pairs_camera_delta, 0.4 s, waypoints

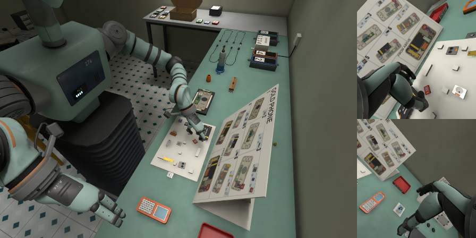R -156 173 336, 2 67 74, 93 27 -27, 81, tips 13 -10 103, 18 89 104, 3 90 105. L 74 78 730, 3 68 74, -74 -48 47, 22, tips 13 -15 90, 14 -63 91, 5 -37 62. Base. Camera 629, -2 -67 -74

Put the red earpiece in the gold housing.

R: position x=+0 y=+0 z=+0 | L: position x=+2 y=+23 z=+27 rotation rx=+0.0 ry=+0.3 rz=+0.9 grip=+1 thumb thumb_x=+0 thumb_y=+0 thumb_z=+1 index index_x=+0 index_y=+0 index_z=+0 middle middle_x=+0 middle_y=+0 middle_z=-1 | base forward=+0 left=+0 turn_left=+0.0
